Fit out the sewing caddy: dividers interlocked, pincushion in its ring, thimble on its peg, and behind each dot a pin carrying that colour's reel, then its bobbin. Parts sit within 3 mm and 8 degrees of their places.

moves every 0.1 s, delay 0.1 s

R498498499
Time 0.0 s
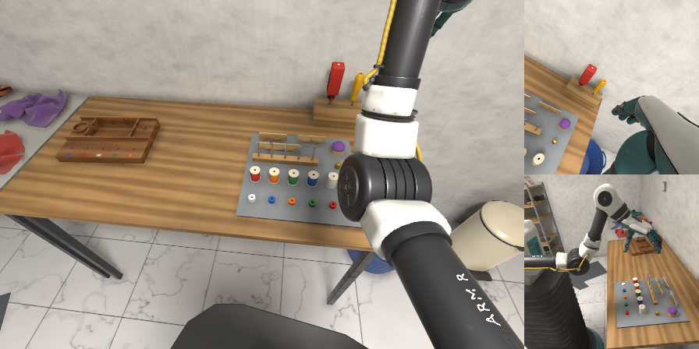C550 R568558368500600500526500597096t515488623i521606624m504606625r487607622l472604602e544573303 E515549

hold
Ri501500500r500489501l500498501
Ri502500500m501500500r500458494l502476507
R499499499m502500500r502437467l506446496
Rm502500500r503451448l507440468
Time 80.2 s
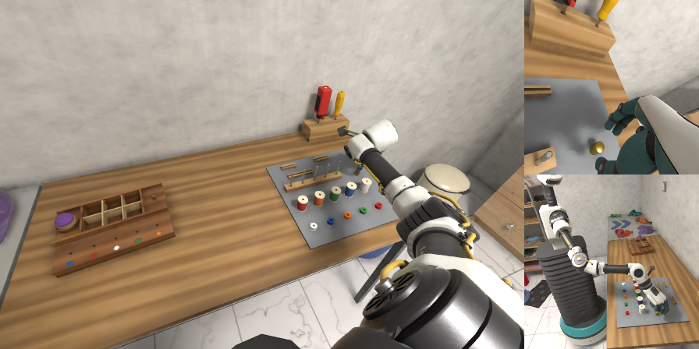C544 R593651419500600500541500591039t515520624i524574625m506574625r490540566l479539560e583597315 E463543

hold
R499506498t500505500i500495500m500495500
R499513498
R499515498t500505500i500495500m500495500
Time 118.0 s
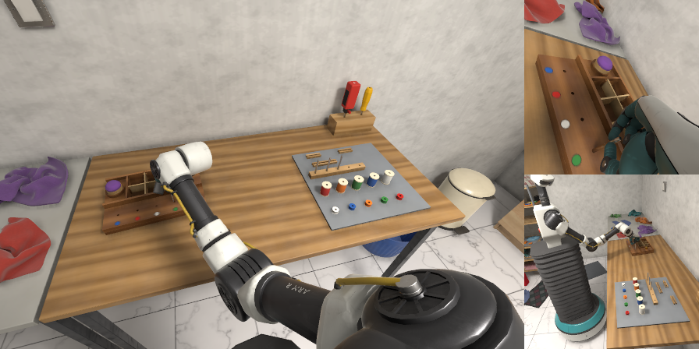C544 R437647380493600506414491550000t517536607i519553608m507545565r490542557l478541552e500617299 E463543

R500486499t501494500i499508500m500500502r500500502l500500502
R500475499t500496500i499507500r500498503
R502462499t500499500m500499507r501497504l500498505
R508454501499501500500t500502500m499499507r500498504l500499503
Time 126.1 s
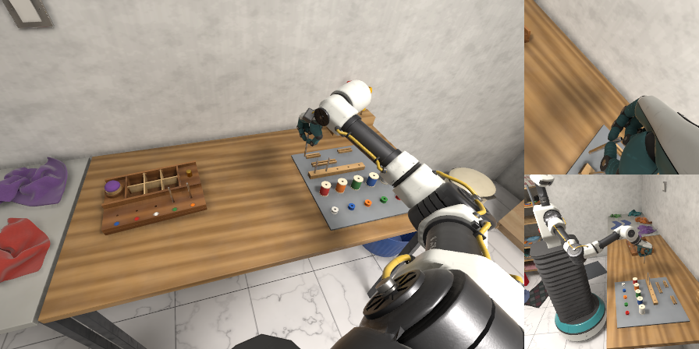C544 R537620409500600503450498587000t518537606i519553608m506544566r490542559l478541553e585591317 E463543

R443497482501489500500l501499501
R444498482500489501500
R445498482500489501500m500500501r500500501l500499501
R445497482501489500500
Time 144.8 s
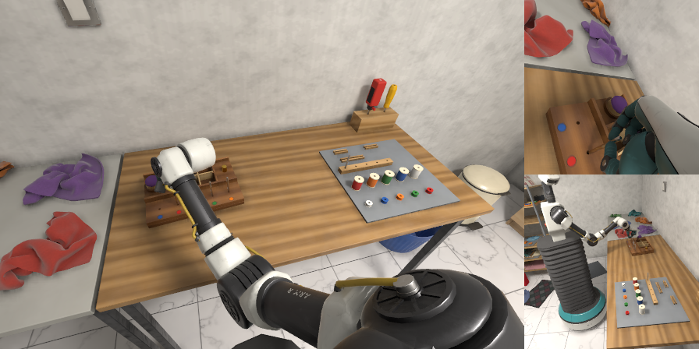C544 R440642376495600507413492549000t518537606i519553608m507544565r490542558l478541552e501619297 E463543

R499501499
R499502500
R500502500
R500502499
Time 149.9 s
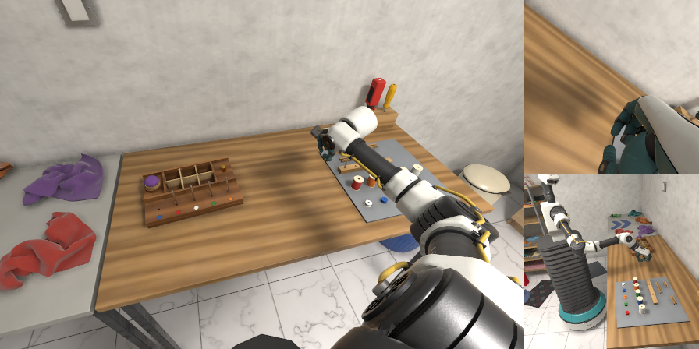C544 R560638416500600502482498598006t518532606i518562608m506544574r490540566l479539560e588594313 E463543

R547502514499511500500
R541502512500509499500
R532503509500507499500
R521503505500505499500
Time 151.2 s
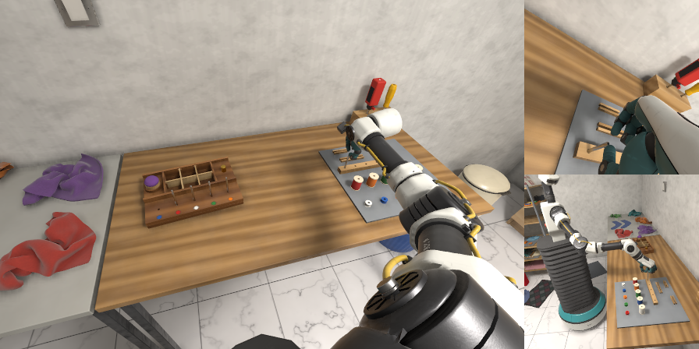C544 R583643423500600500499500600006t518532606i518562608m506544574r490540566l479539560e583593317 E463543

R499511498
R499506498
hold
hold
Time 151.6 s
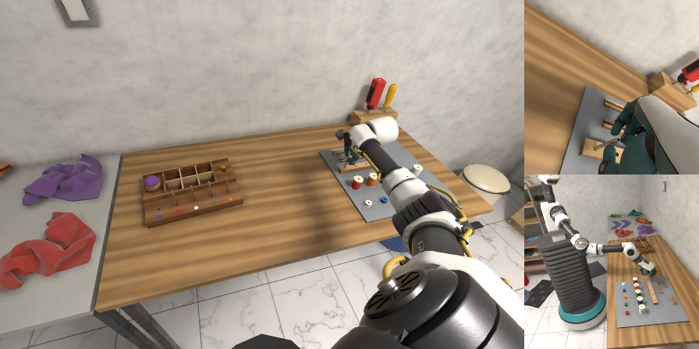C544 R583649423500600500499500600006t518532606i518562608m506544574r490540566l479539560e581596317 E463543

R500498498
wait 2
Rt500505500i500495500
hold
Ri501495500
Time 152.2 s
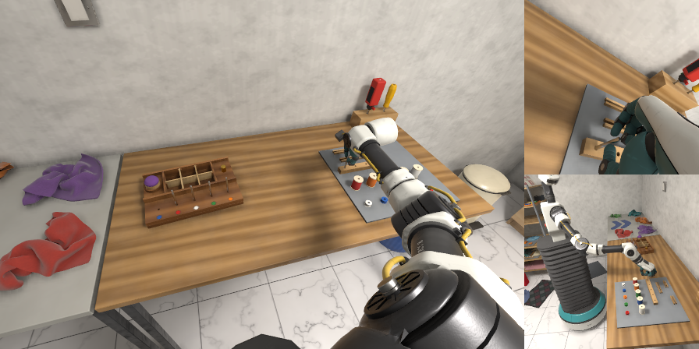C544 R583649423500600500499500600002t518534606i518560608m506544574r490540566l479539560e581596317 E463543

Ri501495500
Rt500501500i501495500
Rt500496500i500498500
Rt500499499i500499499m500500499
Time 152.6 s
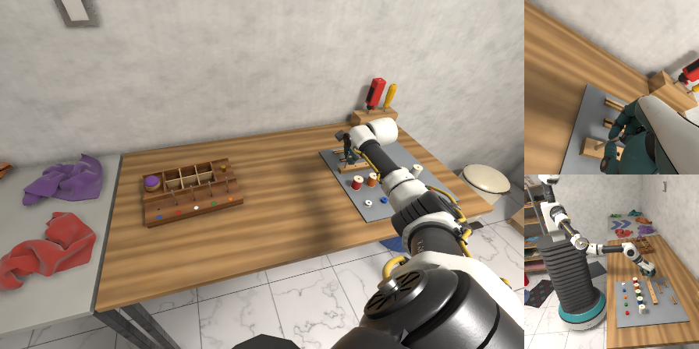C544 R583649423500600500499500600000t518536607i519554608m506544574r490540566l479539560e581596317 E463543

Rt500503498i500498498m500500497r500500497l501500497
Ri500497498
Rm500500497r500500497
Ri501497499m500500497r500500497l500500498
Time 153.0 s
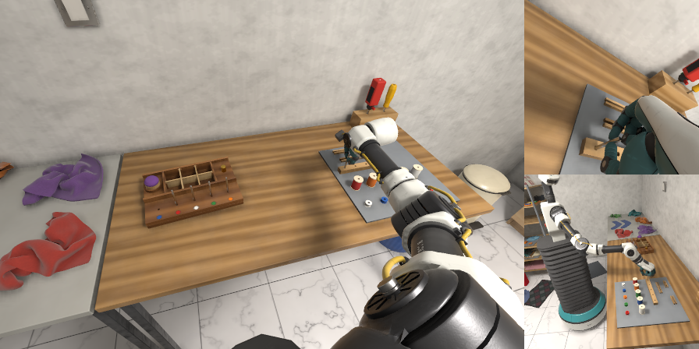C544 R583649423500600500499500600000t517536605i519554607m507544572r490540563l479539557e581596317 E463543

Rm500500497l500500498
Rt501503499m500500497r500500497l500501498
R499496498i500497499m500500497l501501498
R499490498m500500497r500501498l500501498
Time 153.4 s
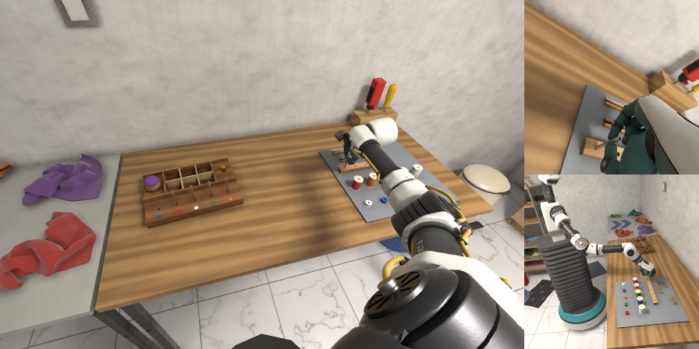C544 R583649423500600500499500600000t518536606i520553607m507544568r490540560l479540554e581596317 E463543

R499481498
R499469498
R496460497500499500500t500504499i501496498m500501499r500501499l500501499
R481461492500495500500
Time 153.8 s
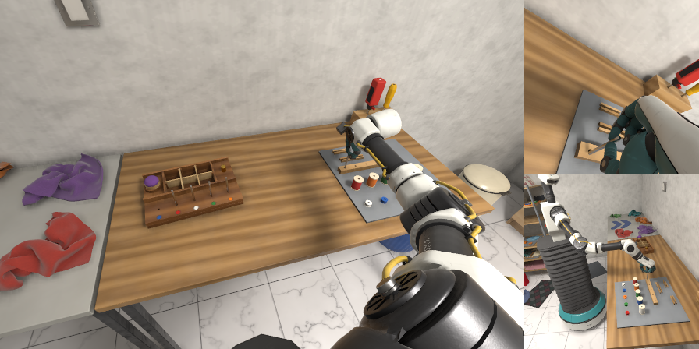C544 R583641423500600500499500600000t518536606i519553608m507544565r490541558l478541553e584593317 E463543

R464469486500491500500
R451481482500489500500
R445488481501487500500
R443493480501487501500
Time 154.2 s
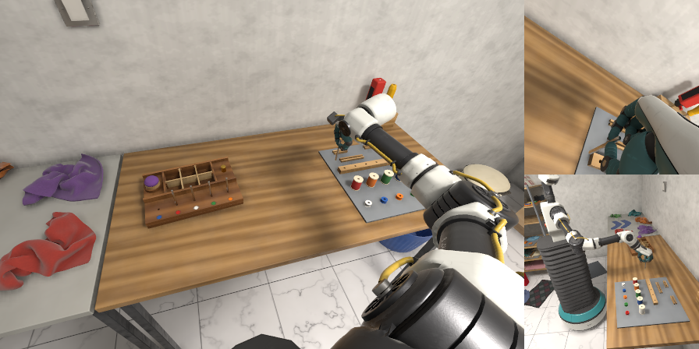C544 R567630418501600501486499599000t517537606i519553608m507545565r490542558l478542552e591586315 E463543

R444494480501487501500
R444494481501486500500
R443493481501486500500
R443493481500486500500
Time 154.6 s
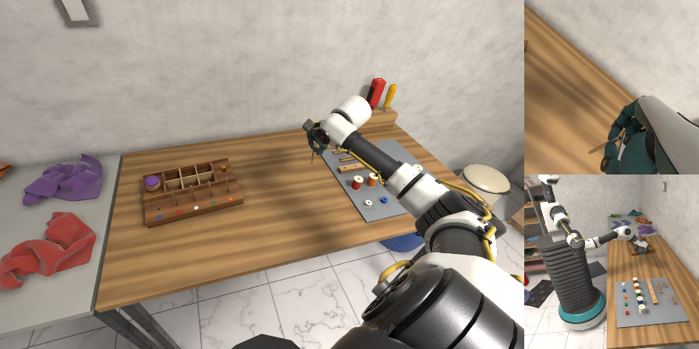C544 R545628410501600503468497595000t517537606i519553608m507545565r490542557l478542552e589591314 E463543

R443494481500487500500
R444494481501487500500
R444494480501486500500
R444493481501486501500
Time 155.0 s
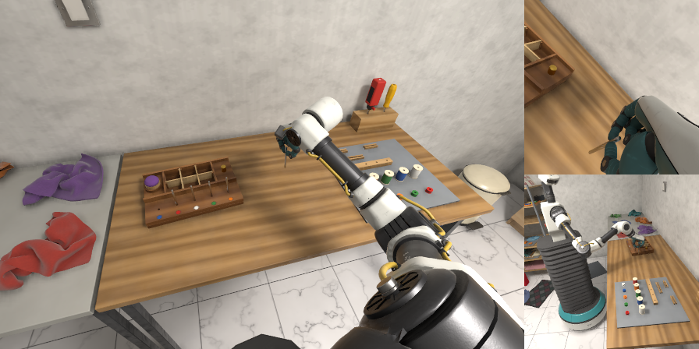C544 R522626403500600504450496587000t517537606i519553608m507545565r490542557l478542552e575604315 E463543

R444493481501487501500
R444494481501487500500
R443494480501486500500
R444493481500486500500
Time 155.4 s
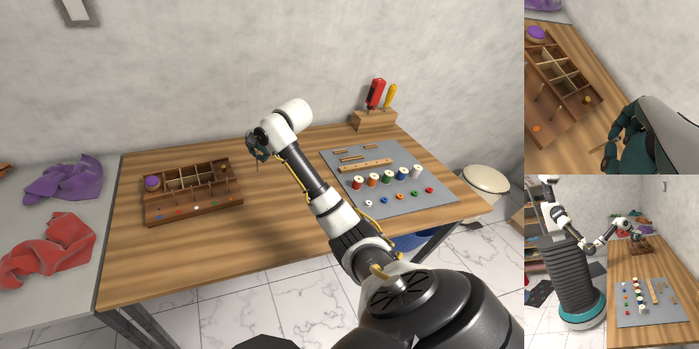C544 R499625395499600505435495576000t517537606i519553608m507545565r490542557l478542552e554615315 E463543

R444493481500487501500
R444493480501487501500
R444494480501487500500
R445493481501487500500
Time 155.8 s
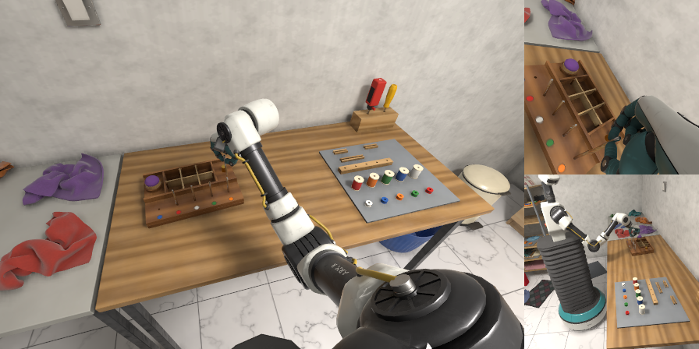C544 R476623388497600506422494562000t517537606i519553608m507545565r490542557l478542552e531619313 E463543

R445493481501486501500
R444493480501486501500
R445494480501487501500
R444495480501487501500
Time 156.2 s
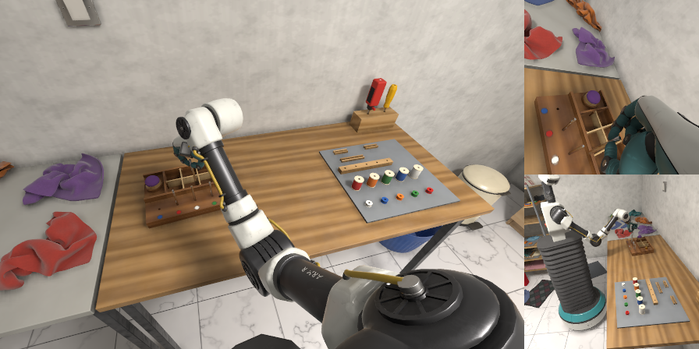C544 R454621380495600506411493545000t517537606i519553608m507545565r490542558l478542552e510616309 E463543

R445499481501487501500
R451513483501488501500
R461530486501491501500
R475540490501494501500
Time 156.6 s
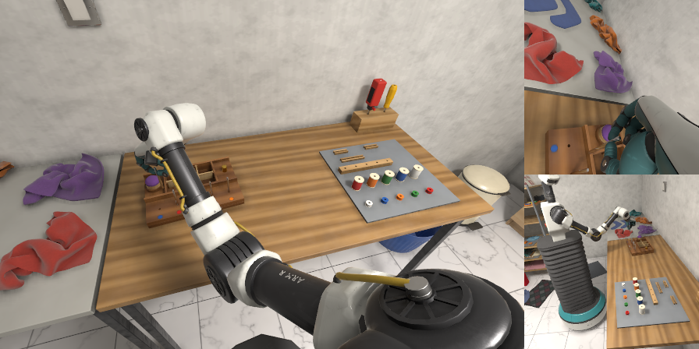C544 R433624373493600506405492529000t517537606i519553608m507545565r490542557l478542552e495610304 E463543

R487542494
R495534497
R499525498500499500500
R500512499
